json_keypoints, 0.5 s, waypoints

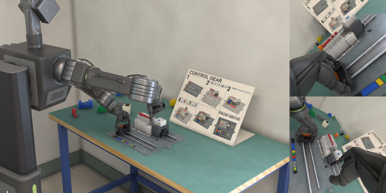R 431 -330 149, 0 1 -100, 90 43 0, 21, tips 12 16 104, 12 62 105, 5 37 62, -9 34 56, -18 33 50. L 456 -131 37, 1 2 -100, -98 19 -1, 46, tips 13 1 105, 13 -78 106, 5 -38 53, -9 -36 47, -18 -35 43. Base. Camera -1110 -1444 973, 75 56 -35, 60 -80 -1
{"right": {"points": [431.6, -330.9, 269.2, 412.9, -338.7, 149.2, 449.8, -321.1, 149.3], "thumb": [12.3, 16.0, 104.2], "index": [12.5, 62.4, 104.9], "middle": [5.3, 36.5, 62.3], "ring": [-8.6, 33.6, 55.8], "little": [-17.7, 32.8, 50.0]}, "left": {"points": [454.3, -133.7, 157.3, 423.7, -125.3, 37.0, 488.5, -137.7, 37.7], "thumb": [13.4, 0.7, 105.1], "index": [13.2, -78.2, 106.4], "middle": [5.2, -37.6, 53.0], "ring": [-9.0, -35.8, 46.9], "little": [-18.4, -35.2, 43.0]}, "base": [0.0, 0.0, 0.000]}

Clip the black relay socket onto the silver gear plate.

{"right": {"points": [431.0, -330.7, 269.6, 412.3, -338.7, 149.5, 449.2, -321.0, 149.6], "thumb": [12.4, 15.9, 104.2], "index": [12.4, 62.2, 104.9], "middle": [5.2, 36.6, 62.5], "ring": [-8.6, 33.5, 55.7], "little": [-17.4, 32.9, 50.1]}, "left": {"points": [455.0, -130.0, 173.3, 423.0, -121.0, 52.9, 490.4, -134.5, 53.7], "thumb": [13.3, 3.3, 105.1], "index": [13.0, -80.9, 106.4], "middle": [5.2, -37.6, 52.9], "ring": [-9.1, -36.0, 46.6], "little": [-18.0, -35.2, 43.1]}, "base": [0.0, -0.1, 0.000]}
